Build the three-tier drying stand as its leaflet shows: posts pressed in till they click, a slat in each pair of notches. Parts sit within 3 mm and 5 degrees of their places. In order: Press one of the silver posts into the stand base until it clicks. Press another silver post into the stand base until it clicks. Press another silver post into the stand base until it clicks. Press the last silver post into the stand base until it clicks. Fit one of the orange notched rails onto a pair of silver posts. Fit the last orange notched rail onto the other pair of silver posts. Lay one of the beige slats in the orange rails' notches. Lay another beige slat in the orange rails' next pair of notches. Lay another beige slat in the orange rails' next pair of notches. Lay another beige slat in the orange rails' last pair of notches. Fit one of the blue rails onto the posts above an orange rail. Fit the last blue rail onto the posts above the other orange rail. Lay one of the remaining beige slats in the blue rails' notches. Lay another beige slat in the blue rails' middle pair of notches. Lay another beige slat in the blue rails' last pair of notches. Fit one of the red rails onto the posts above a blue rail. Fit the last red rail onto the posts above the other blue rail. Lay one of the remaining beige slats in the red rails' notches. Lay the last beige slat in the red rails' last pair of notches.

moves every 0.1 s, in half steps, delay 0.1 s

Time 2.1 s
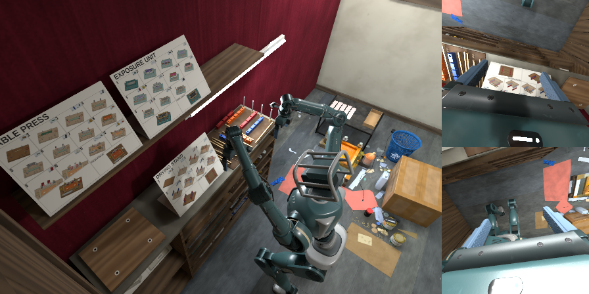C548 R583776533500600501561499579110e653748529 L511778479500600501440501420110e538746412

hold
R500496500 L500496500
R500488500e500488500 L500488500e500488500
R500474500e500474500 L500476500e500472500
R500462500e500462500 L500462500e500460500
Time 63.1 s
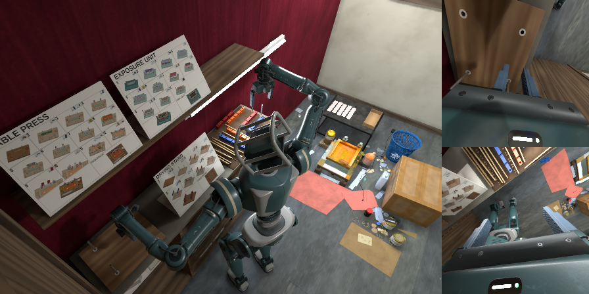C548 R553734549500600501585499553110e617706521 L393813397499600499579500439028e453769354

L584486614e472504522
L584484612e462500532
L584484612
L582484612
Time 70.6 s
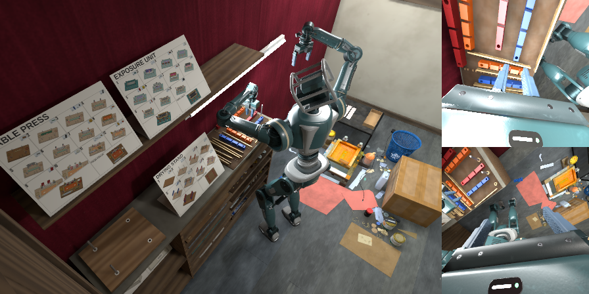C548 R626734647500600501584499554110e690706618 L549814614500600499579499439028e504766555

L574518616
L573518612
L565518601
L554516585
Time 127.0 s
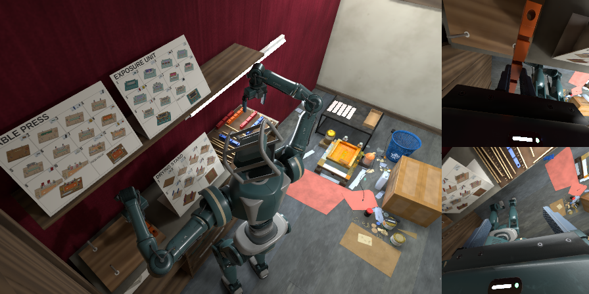C548 R542734538500600501585500553110e606706509 L400795405500600500564500577019e441758345

L382556453e466508525
L382554453e458514533
L386550454500500500500
L397542458
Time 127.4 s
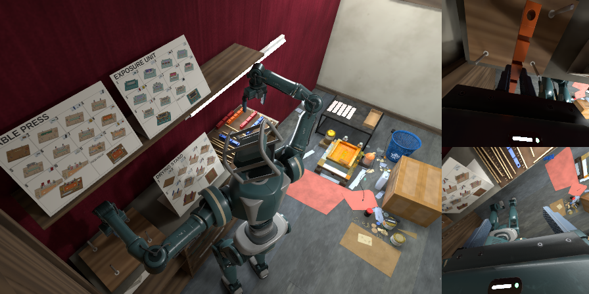C548 R542734538500600501585500553110e606706509 L375806394500600500564500577019e435759349

L413534465
L438526478
L463520489
L483512497
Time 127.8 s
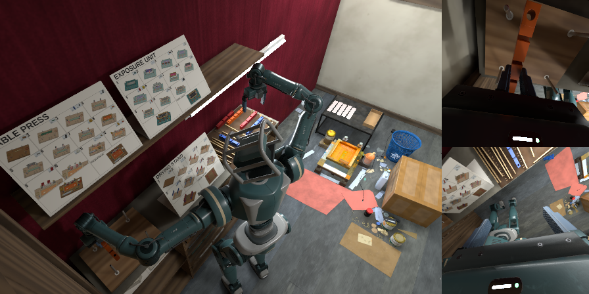C548 R542734538500600501585499553110e606706509 L357813386501600500564500577019e426762357

hold
L498500502
hold
hold
hold
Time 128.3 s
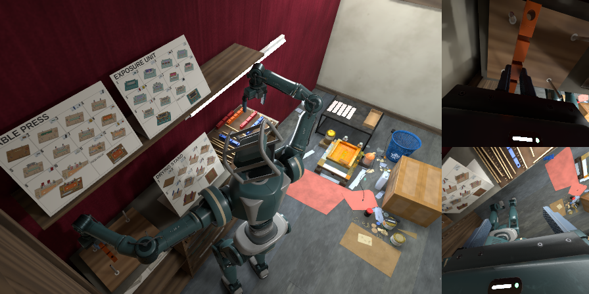C548 R542734538500600501585499553110e606706509 L355815385500600500564500577019e425763359

hold
L492502489
L481504477500500502500
L478508472
L481510477
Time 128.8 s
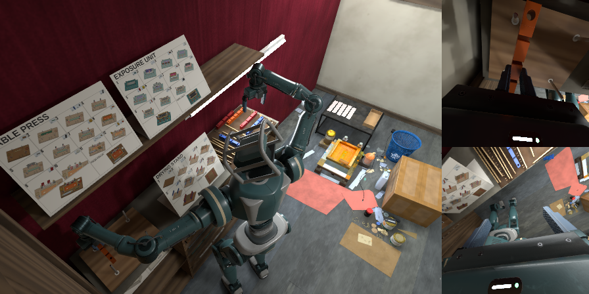C548 R542734538500600501585499553110e606706509 L353815383500600500564500577019e425763360

L489514486
L497518495
L500526498
L500534500
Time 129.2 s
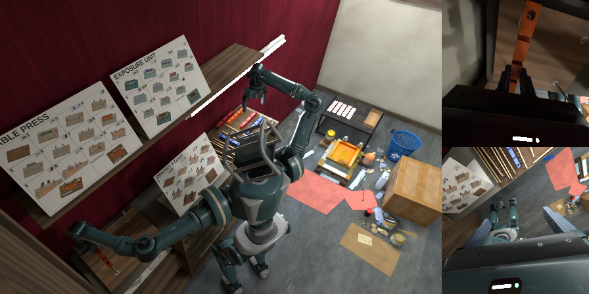C548 R542734538500600501585499553110e606706509 L351818380499600500564501577019e424763361

L500546500
L500556500
L500564500
L498564500
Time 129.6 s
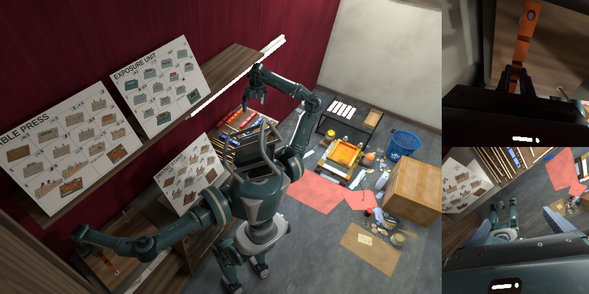C548 R542734538500600501585500553110e606706509 L351827380499600500564501577019e423764361

L500560502
L500552502
L500540500
L498528500
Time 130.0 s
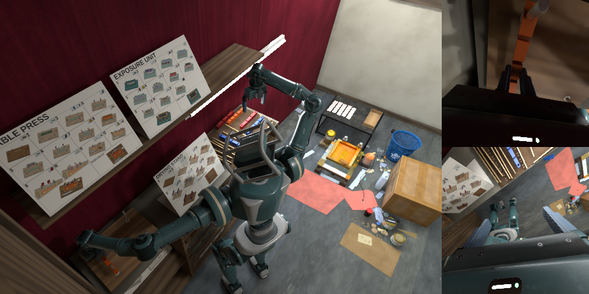C548 R542734538500600501585500553110e606706509 L351840379499600500564501577019e422766364

hold
hold
hold
L500500500500500500514
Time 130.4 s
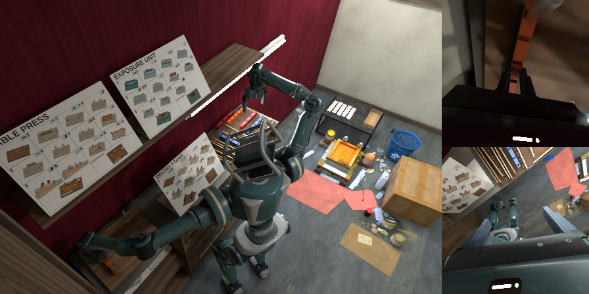C548 R542734538500600501585500553110e606706509 L351844379499600500564501577019e421767365

hold
L500500500
hold
hold
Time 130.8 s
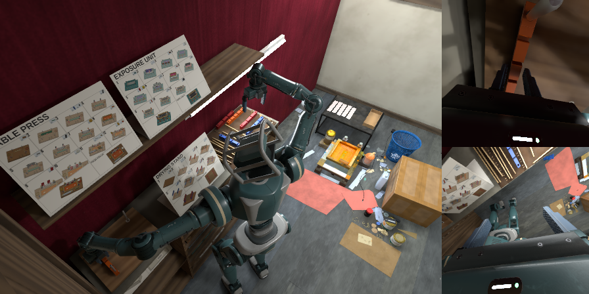C548 R542734538500600501585499553110e606706509 L350844379499600500564501577033e421767365

hold
L500484500
L502466502
L518452517
L538448535500502500503
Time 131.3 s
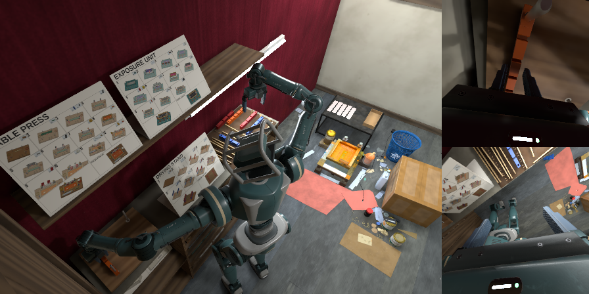C548 R542734538500600501585499553110e606706509 L351839380499600500564501577033e422766364

L561452557500506500500e534480458
L581456573500510500500
L591460583500510500500
L591462585500510500500
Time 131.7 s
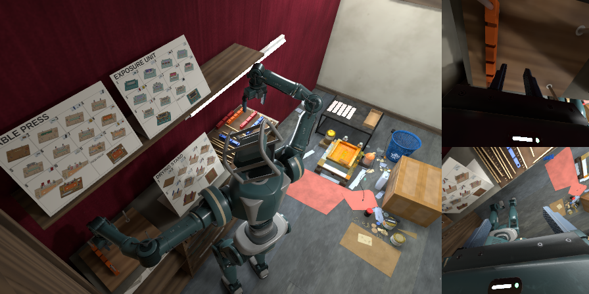C548 R542734538500600501585499553110e606706509 L365829393498600500568501574036e428761356

L592462587502510500500
L594462587502510500500
L593460585500508500500e498508500
L591460585500508500500
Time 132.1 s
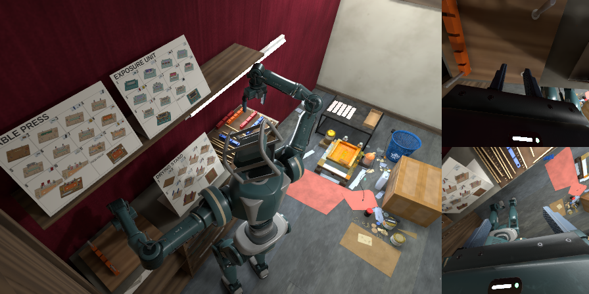C548 R542734538500600501585499553110e606706509 L384821411497600500573502569036e431758352

L592460587502510500500
L594460587502510498500
L594458587500510498500
L589460585500510500500
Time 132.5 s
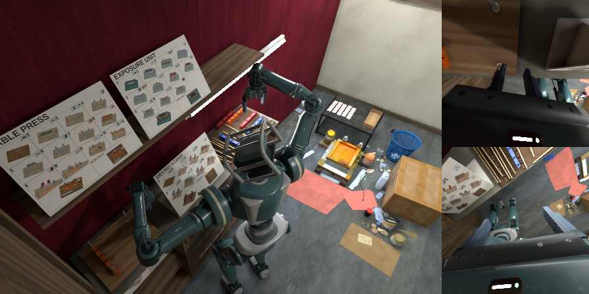C548 R542734538500600501585499553110e606706509 L404812430497600501577502564036e428761356

L580466577500508500500
L566472562502506500500
L548480543502506500500
L530486528
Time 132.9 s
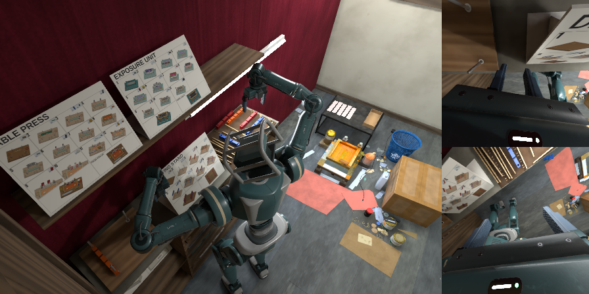C548 R542734538500600501585499553110e606706509 L419805445496600502580502559036e418766369

hold
L505498505
hold
L500500500
hold
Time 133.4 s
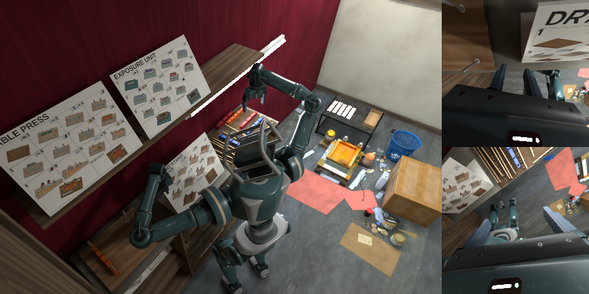C548 R542734538500600501585499553110e606706509 L422804447496600502581502559036e416768374

B501498500
B502496500
B502493500
B503490500
B505486500
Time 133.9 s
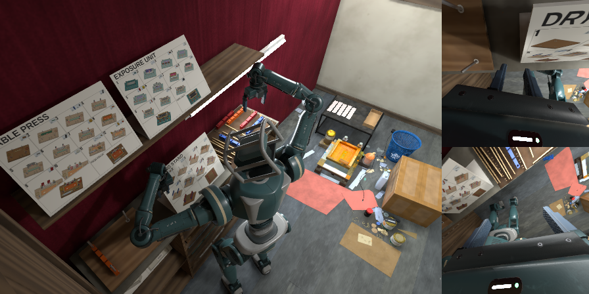C548 R543734539500600501585499553110e607706511 L423804449497600502581502559036e417768375

B506484499
B507481499
B507479500
B508476500
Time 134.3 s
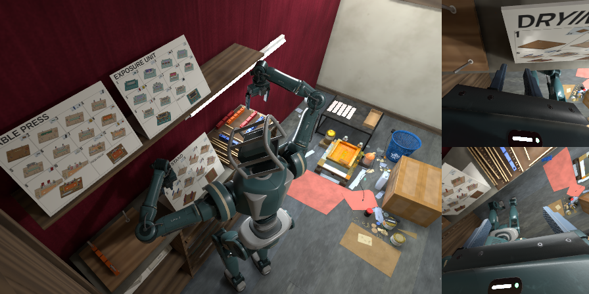C548 R548734545500600501585499553110e612706516 L427804454497600502581502559036e421768381

B509474499
B510471499
B511469500
B512468500
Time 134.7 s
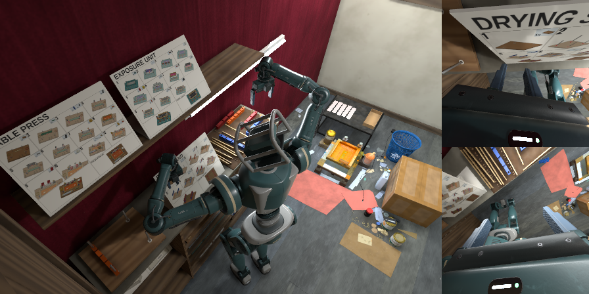C548 R555734553500600501585499553110e619706525 L434804463497600502581502558036e428768390

B512466499
B512464499
B513463499
B514462499
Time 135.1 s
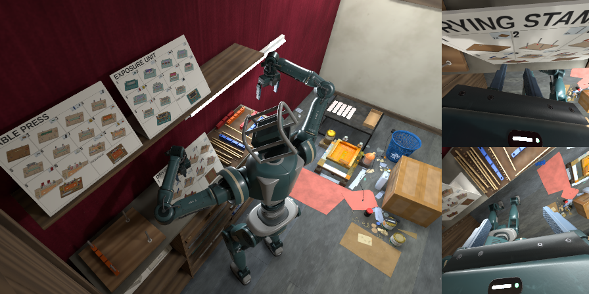C548 R565734565500600501585499552110e629706537 L444804475497600502581502558036e437768402

B514461499
B514460500
B514459500
B514459499
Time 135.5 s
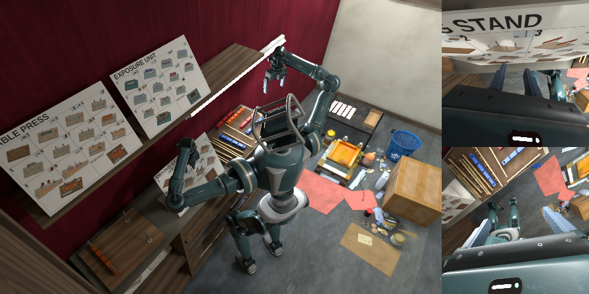C548 R576734579500600501585499552110e640706550 L455804489496600502581502558036e448768416

B514459499
B515459499
B515459499
B514460499
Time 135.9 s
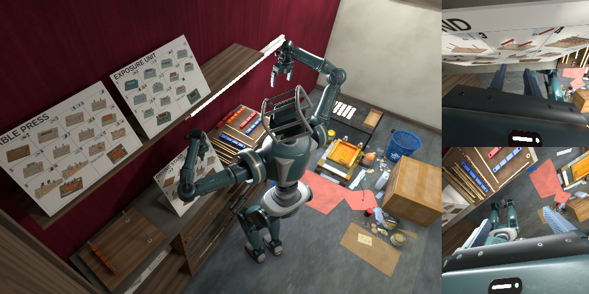C548 R588734594500600501585499552110e651706564 L467804504496600502581502558036e460768431

B513461499
B513462499
B513464499
B513465500
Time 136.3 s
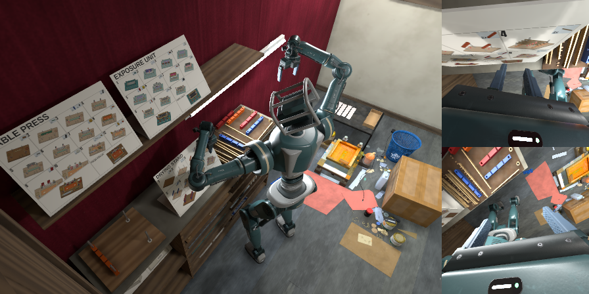C548 R599734607500600501586500552110e663706578 L478804518496600502582502558036e471768445

B512466500
B511468500
B511470499
B510472499
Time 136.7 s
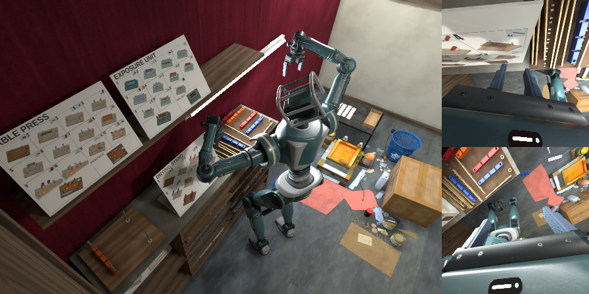C548 R609734619500600501586500552110e672706590 L487804530496600502582502558036e480768457

B509475499
B508477500
B507480500
B506482500
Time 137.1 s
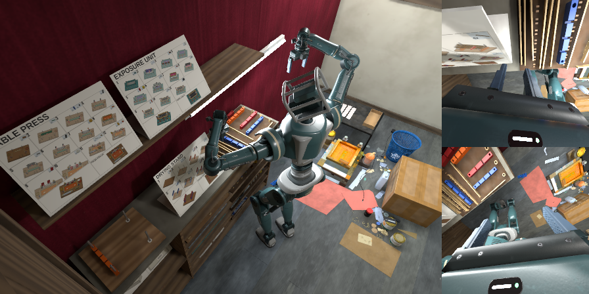C548 R616734628500600501586500552110e680706599 L495804540496600502582502557036e487768466

B505485499
B504488500
B503491500
B502494500
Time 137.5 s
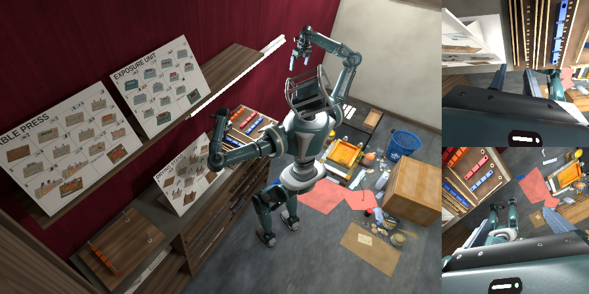C548 R621734634500600501586500551110e684706604 L499804545496600502582502557036e492768472

B501497500
hold
hold
L503500514500506500500
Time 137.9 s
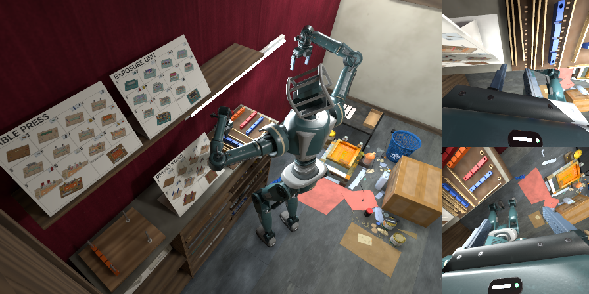C548 R622734635500600501586500551110e685706605 L500804546496600502582502557036e493768473

L510502535500512502500
L516504562501522504500
L521508583501530504500
L528516604501538504500
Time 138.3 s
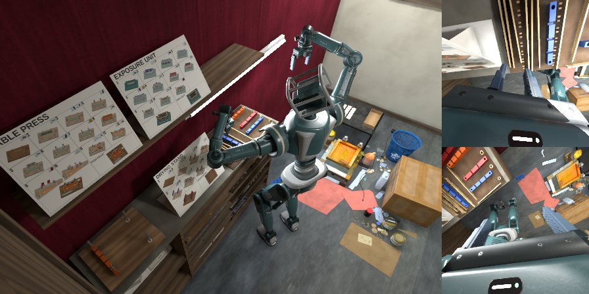C548 R622734635500600501586499551110e685706605 L502804553495600503586503550036e490770481

L532528616501542506500
L533540620501542506500e496518620
L533550620501542506500e504508610
L533548620502542508500
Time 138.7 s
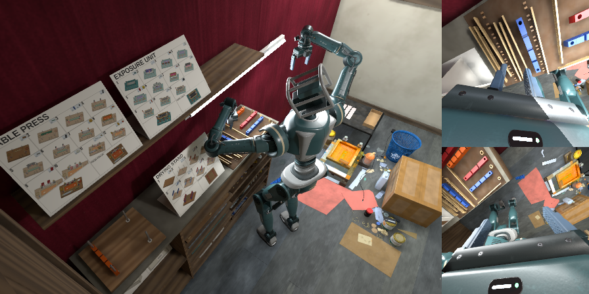C548 R622734635500600501586499551110e685706605 L508810576493600504597505523036e487776507

L534544622502542508500
L534540624502544508500
L532536624502544508500
L534536626502544508500
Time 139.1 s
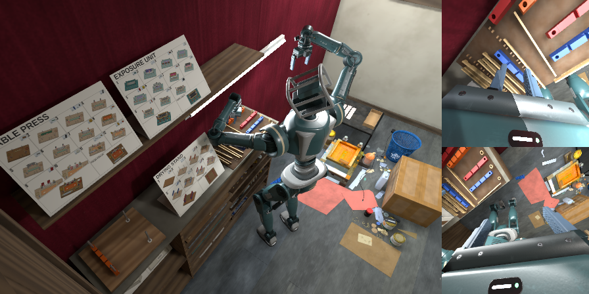C548 R622734635500600501586499551110e685706605 L515820602490599507599511493036e492779531

L534536626500544508500
L534536626500544508500
L531532620500544508500
L528528604500540508500
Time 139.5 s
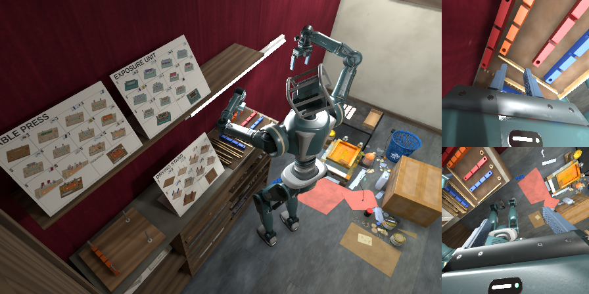C548 R622734635500600501586499551110e685706605 L522827628487599509591516461036e504780553

L521524585500534508500
L513520559501522506500
L506514538
L500508518
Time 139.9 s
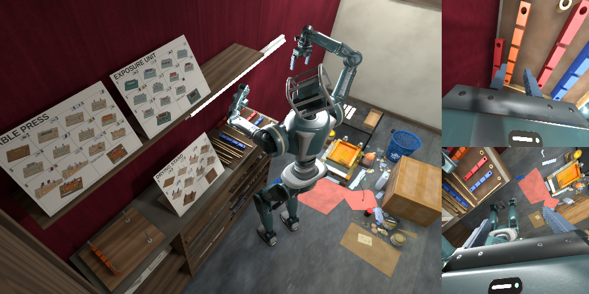C548 R622734635500600501586499551110e685706605 L527833646484598511578519441036e519779567

hold
hold
hold
hold
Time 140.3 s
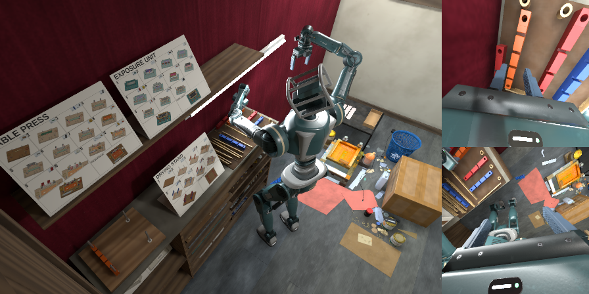C548 R622734635500600501586499551110e685706605 L528834648484598512578520440036e521779568

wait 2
L498514500500502500500
L495530503
L491550506
L490562508
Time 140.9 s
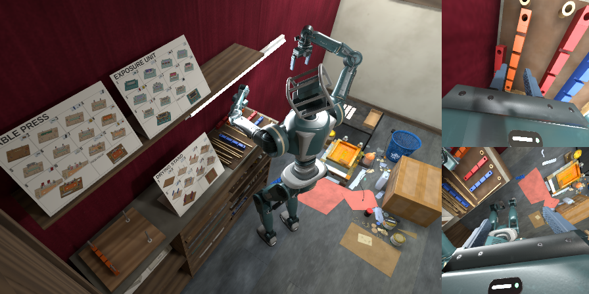C548 R622734635500600501586499551110e685706605 L527837648484598512577520440036e521781568

L492560508
L493548506
L495532505
L497522503
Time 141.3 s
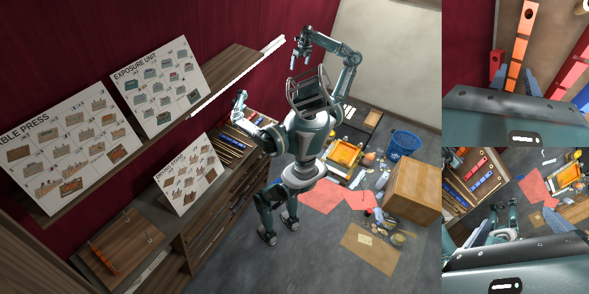C548 R622734635500600501586499551110e685706605 L525848650484598512577520440036e525786569

hold
L500502500
hold
L500500500502500500464
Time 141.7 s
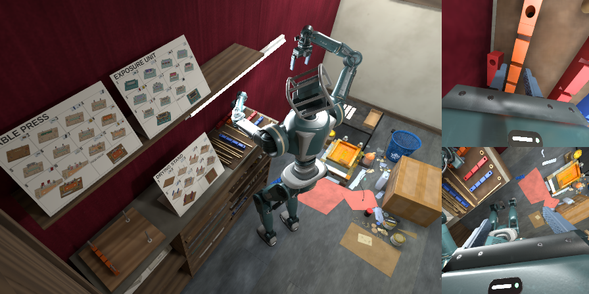C548 R622734635500600501586499551110e685706605 L525851650484598512577520440036e526787570

hold
hold
hold
L498500500
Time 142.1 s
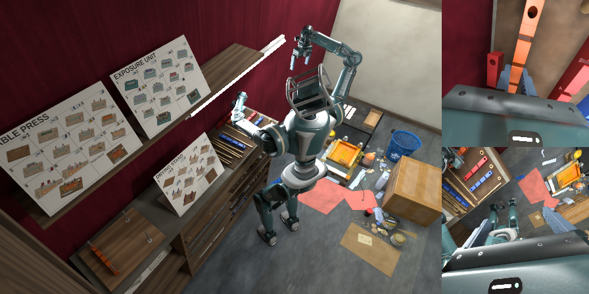C548 R622734635500600501586499551110e685706605 L525851650484598513577520440020e526787569

hold
hold
hold
L500482500
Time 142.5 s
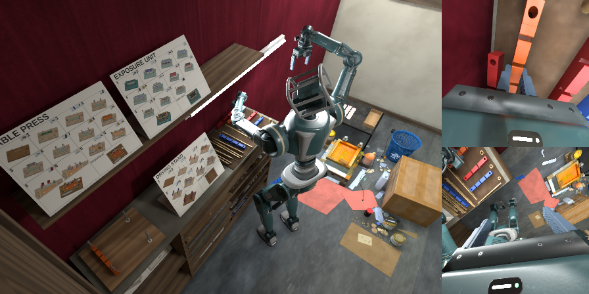C548 R622734635500600501586499551110e685706605 L525851650484598513577520440019e526787569

L500464500
L500442498
L499434488
L498436466500492498500
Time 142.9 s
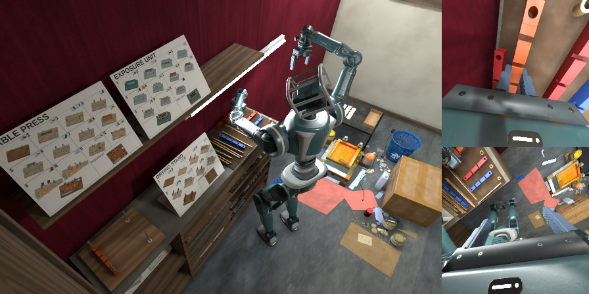C548 R622734635500600501586500551110e685706605 L525843650484598513577521440019e524784569

L496446437499482496500
L495452407501472494500
L494456382500466492500
L491454371500464492500
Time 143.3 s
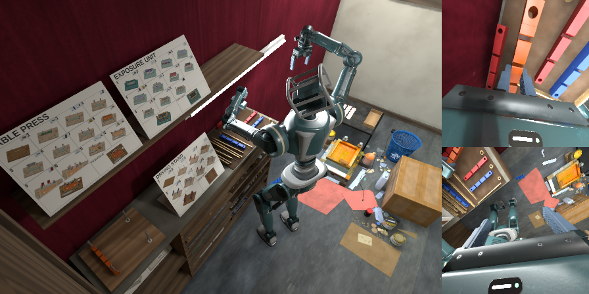C548 R622734635500600500586500551110e685706605 L524831635485598512586519452019e511780560

L493448368500462492500
L493444370500462492500
L493442368498462492500
L493442370498464492500e456468403
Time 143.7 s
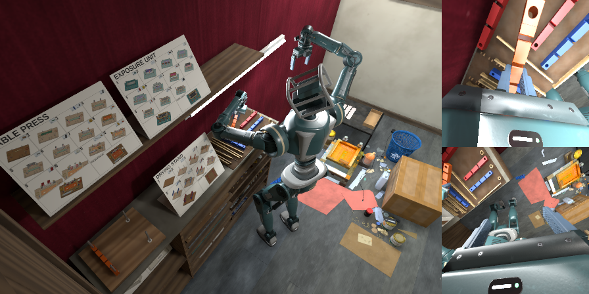C548 R622734635500600500586500551110e685706605 L523820608488599510596514477019e496779540

L494440372498464492500e463464402
L493440370498462492500e470456394
L493442370498462492500e479452390
L493442370498462492500e488462384
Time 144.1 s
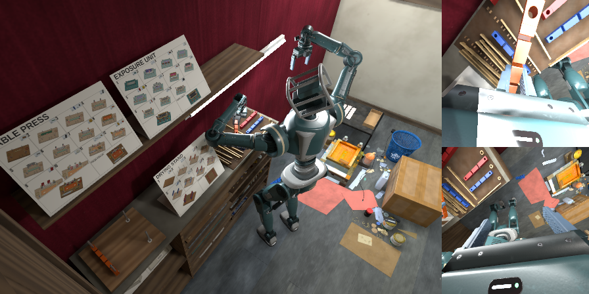C548 R622735635500600500586500551110e685706605 L521807581491599508600509504019e488772519

L494442374499464494500e501470387
L495448386497468495500
L496456402497472495500
L497466431497478497500
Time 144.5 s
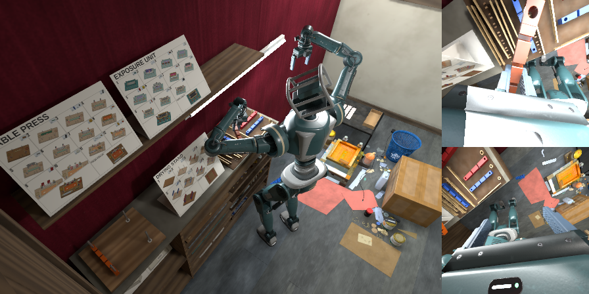C548 R622734635500600501586500551110e685706605 L520796556493600506596505528019e487765494

L498478455500486498500
L500490480500494498500
hold
L500500500
